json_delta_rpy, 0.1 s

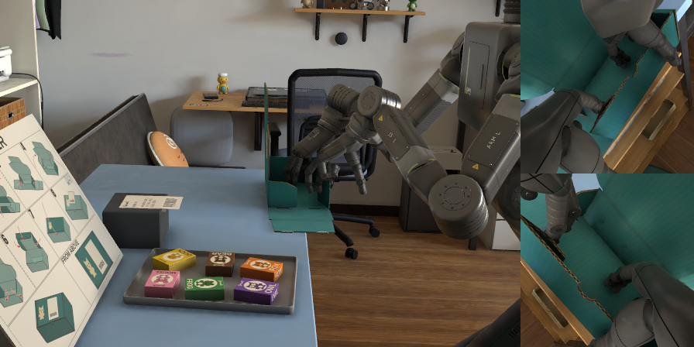R 428 -59 881, -8 -3 -100, 94 33 -8, 82, tips 15 -3 125, 24 96 126, 6 93 125, -10 42 57, -22 41 52. L 376 80 911, -9 3 -100, -93 36 10, 96, tips 15 12 123, 23 -93 127, 6 -106 125, -10 -40 66, -21 -39 60. Base. Camera 517 1486 1341, 2 -96 -27, -100 -3 3

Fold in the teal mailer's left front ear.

{"right": {"grip": 0.88, "ring": {"ring_x": 0.0, "ring_y": 0.0, "ring_z": 1.2}}, "left": {"position": {"x": 4.5, "y": 7.0, "z": 12.1}, "rotation": {"roll": -0.6, "pitch": -0.6, "yaw": -2.8}}}
